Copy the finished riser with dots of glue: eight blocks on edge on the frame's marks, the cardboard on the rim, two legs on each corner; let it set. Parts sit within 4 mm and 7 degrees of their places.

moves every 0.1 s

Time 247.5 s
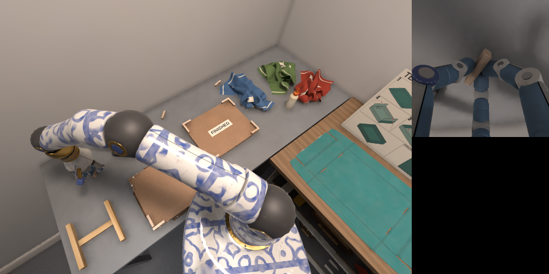C560 R391679314501600500400501504005t500485647i508506646m494505646e462584300 E494560

R534480490500481498500
R547486485501473496500t500507497i498495498m503493497
R557488482501468496500
R558490481501467495500
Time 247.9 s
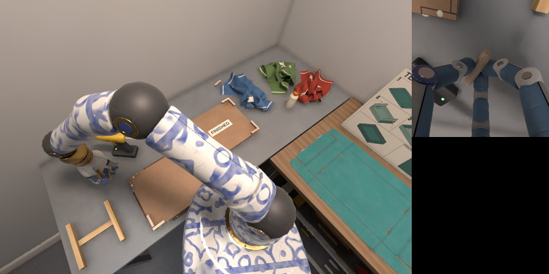C560 R411673308504600503406505466005t500485647i508505646m494504646e472565300 E494560

R549495484500472496500
R536502488500479496500
R521511493500488497500
R510517497500494498500
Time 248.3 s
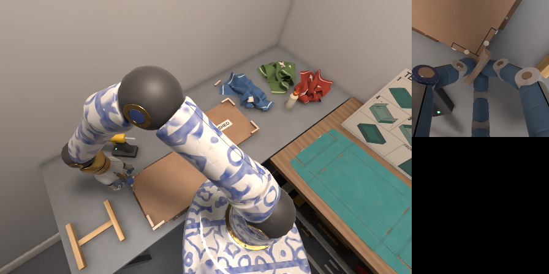C560 R424675304507600505419509443005t500485647i508505646m494504646e479557299 E494560

R504513499
R501505500
hold
hold
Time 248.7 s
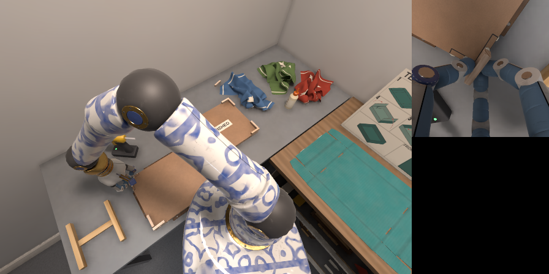C560 R424677304508600505419509442005t500485647i508505646m494504646e478558300 E494560

R502507495498499501500
R505514491497497502500
R504516493498498502500
R502513496499499502500i499495498
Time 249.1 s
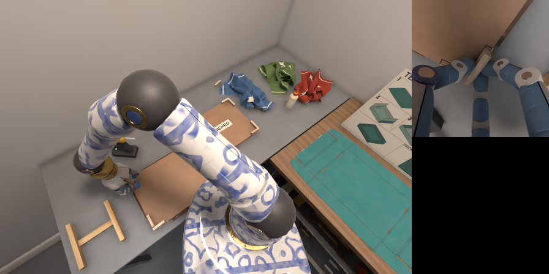C560 R426682301505600503421506440005t500485647i508505645m494504646e477560301 E494560

R501508498
Rt500506498i499496499m502496498
Rt500502500i500499500m500499500
Rt500499500i500501500m499500500
Ri501501500m498501500
Rt500498499i502501500m498501500
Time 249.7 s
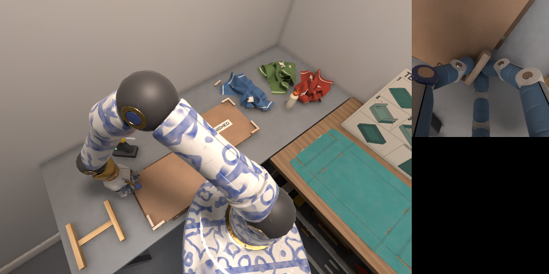C560 R426684301505600502421505439008t500483647i509506646m493506646e477560301 E494560

Rt500497500i503501500m497501500
Rt500494500i507503500m493503500
Rt500491500i508504501m489505500
Rt500492500i507504501
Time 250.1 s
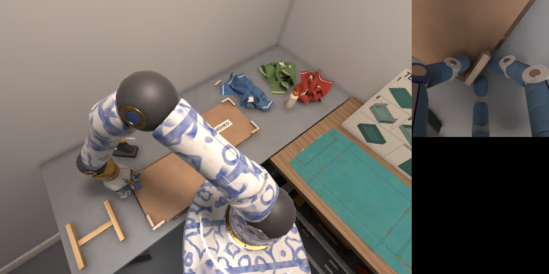C560 R426684301505600502421505439023t500476647i515509646m485509646e477560301 E494560

Rt500497500
Rt500502500
Rt500504500i501501500
hold
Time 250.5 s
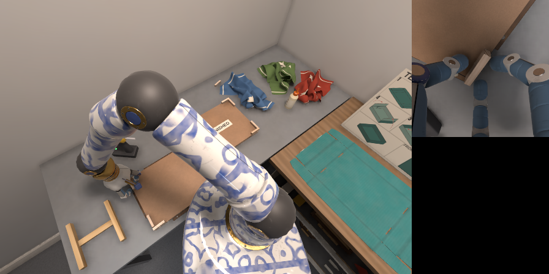C560 R426684301505600502421505439028t500477647i518511646m481511646e477560301 E494560

Rt500502500i501500500
hold
R500498500
R500488500
R500475501
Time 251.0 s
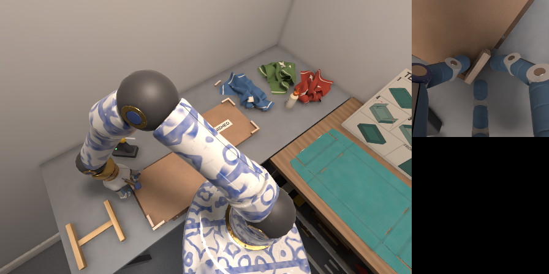C560 R426682301504600502421505439028t500478647i519511647m481511646e478559301 E494560

R500462507500502500500
R500454515500504500500
R499447526500508500500
R498444535501510500500
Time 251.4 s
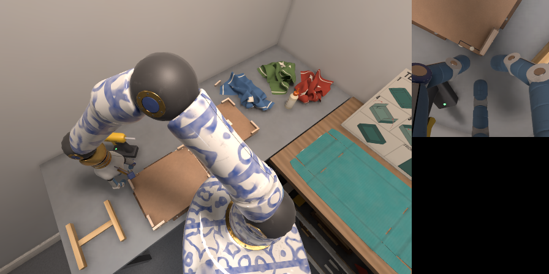C560 R426664307504600502417505444028t500478647i519511647m481511646e486551301 E494560

R498442541501511501500
R499445544502512501500
R501453550502514501500
R504463558503516501500
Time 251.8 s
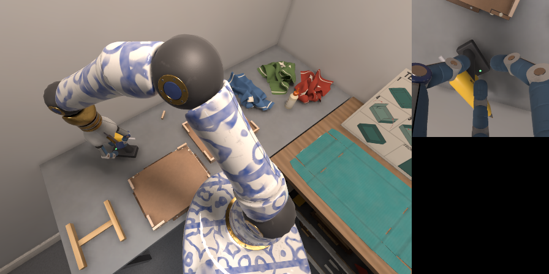C560 R425641325503600504409504460028t500478647i519511647m481511646e494546302 E494560

R508476565503518501500
R512489568504518501500
R515502567505517502500
R518512564505516502500
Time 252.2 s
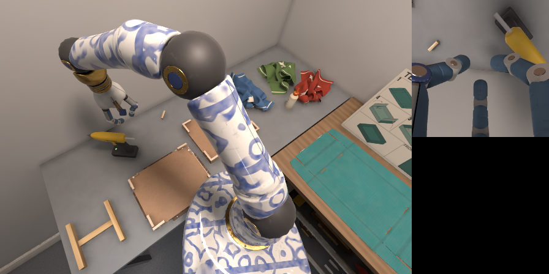C560 R429636352503600508401504484028t500478647i519511647m481511646e495550309 E494560

R520524560505515501500
R520536555505513501500
R519547547505511501500
R519553541505510501500
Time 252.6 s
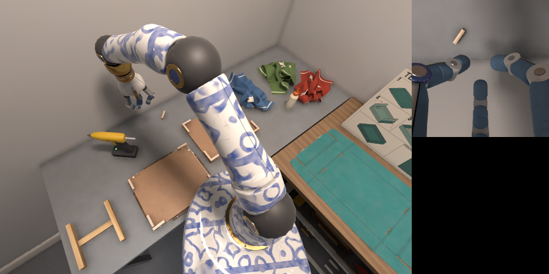C560 R437649376503599513400503504028t500478647i519511647m481511646e494559319 E494560

R518555536504509501500
R517552532504507501500
R513540524503505501500
R508527516503504501500
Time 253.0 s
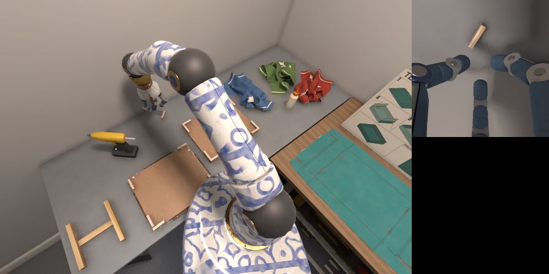C560 R444669389504599517401501515028t500478647i519511647m481511646e492570328 E494560

R504514508502502500500
hold
hold
hold
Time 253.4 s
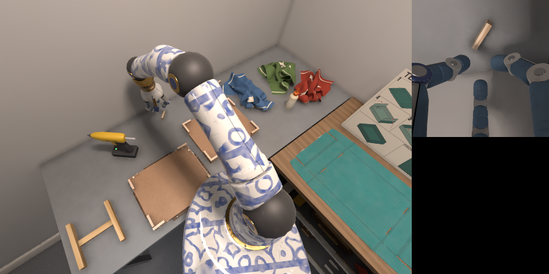C560 R445673391504598518401501516028t500478647i519511647m481511646e492572329 E494560

hold
R501511497
R503522495
R503527495
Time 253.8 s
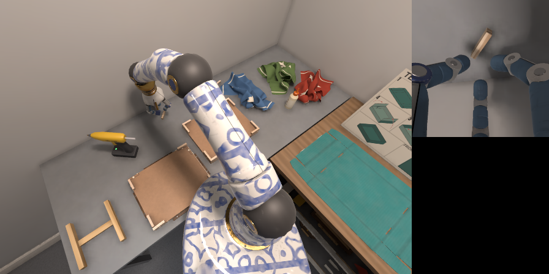C560 R446679390504598518401501517028t500478647i519511647m481511646e491574329 E494560

R502525496
R501521497
R501517498
R500510499
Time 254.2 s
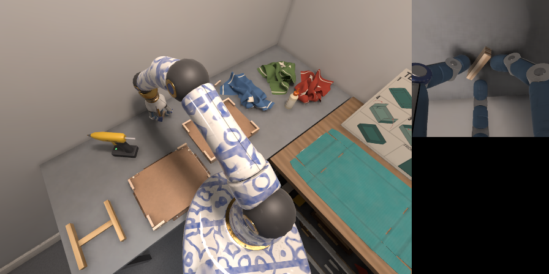C560 R446687389504598518401501516028t500478647i519511647m481511646e490578330 E494560

R500503500
hold
Rt500503500i498500500m502499500
Rt500505500i496498500m504498500
Rt500505500
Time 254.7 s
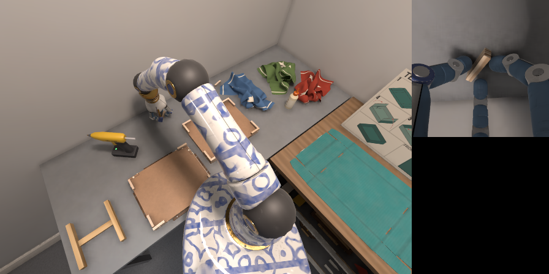C560 R446688389504598518401501516022t500481647i517510646m483510646e489578331 E494560

Rt500505500i496498500m504498500
Rt500505500i496498500m504497500
Rt500505500i496498500m504497500
Rt500505500i496498500m504497500
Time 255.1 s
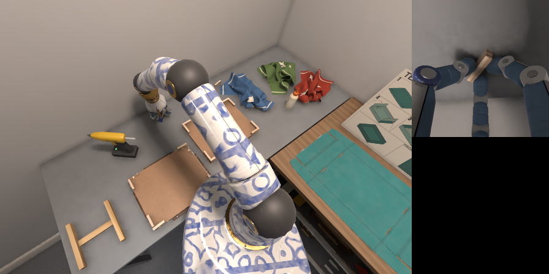C560 R446688389504598518401501516013t500486647i513508647m487508647e489578331 E494560

Rt500500499i501500500m505497500
Rt500503499i498498499m503498499
Rt500507496i494495496m506496496
Ri493495496m505496496
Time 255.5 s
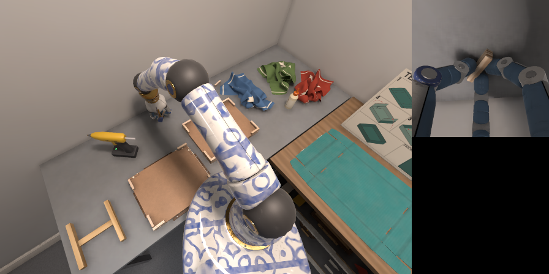C560 R446688389504598518401501516009t500487647i510507646m491507646e489578331 E494560

Rt500508497i494495497
Rt500507497i498496498m501495498
Ri500495499
Rm500495499
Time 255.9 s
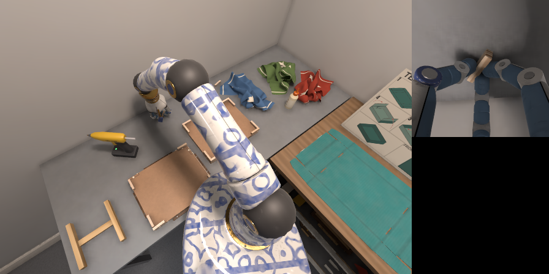C560 R446688389504598518401501516006t500487647i508507645m492507645e489578331 E494560

R500498500i497496499m503496498
R500488500
R500475499
R498461494500502500500
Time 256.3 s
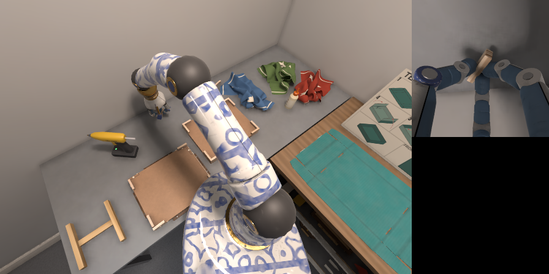C560 R446681389504598518401501517006t500487647i507507645m493507645e490575329 E494560

R497452487500504500500
R494445477499506499500
R492441470499509499500
R490440466499510499500
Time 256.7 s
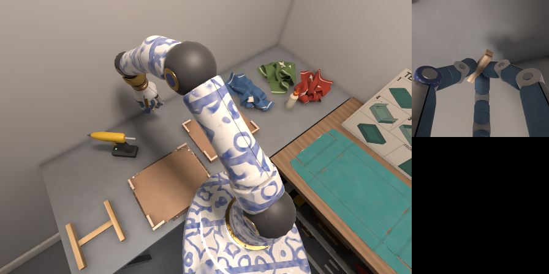C560 R443658379506598518404501527006t500487647i507507645m493507645e493561320 E494560

R490441463499511499500
R488448456498513498500
R486457447498516498500
R484471440498518498500
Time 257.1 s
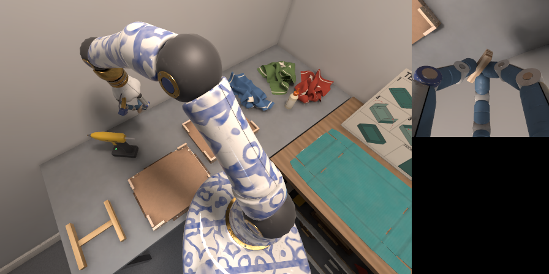C560 R438637359511598515411503545006t500487647i507507645m493507645e494550307 E494560

R483485435499519498500
R483502434498520497500
R483517436498519498500
R485534445498517498500
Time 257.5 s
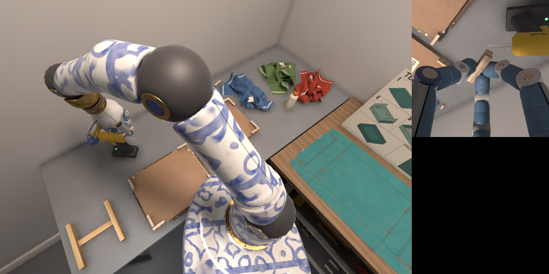C560 R432640332517598510426506567006t500487647i507507645m493507645e490546296 E494560

R487547453499515499500
R489555459499512499500
R491557463499510499500
R493552471499509500500
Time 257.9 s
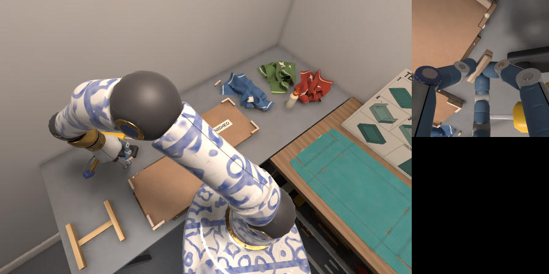C560 R428663316521598505439509579006t500487647i507507645m493507645e479553293 E494560

R495545479499507500500
R497535488
R499526495
R500513499
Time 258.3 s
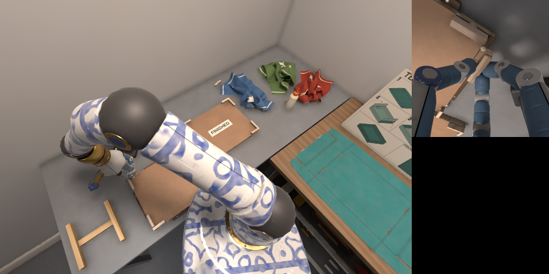C560 R427677311521598504443509582006t500487647i507507645m493507645e472561293 E494560

R500504500
hold
hold
R499505502498500501500
R499510503497500501500
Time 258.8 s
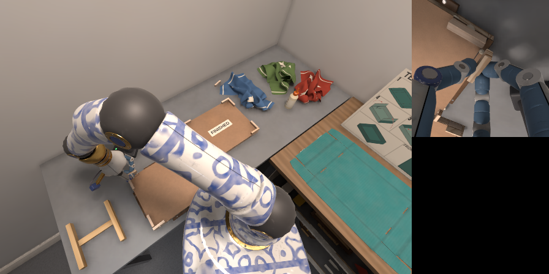C560 R426678311520598502443510582006t500487647i507507645m493507645e472562294 E494560

R500512502
R501511500499500500500
R502509498
R502507498
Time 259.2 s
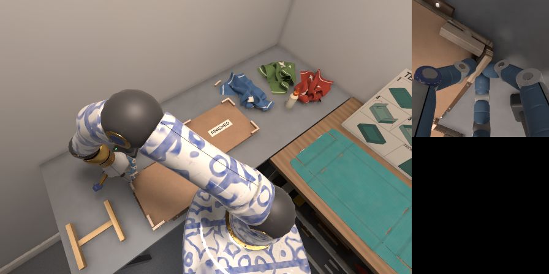C560 R427683311520598501443511581006t500487647i507507645m493507645e470565295 E494560

R501504499
Ri498496498
R500501500t500503498i501498499m499498500
Rt500496499i507502501m493501501
Rt500492500i511504502m488504502
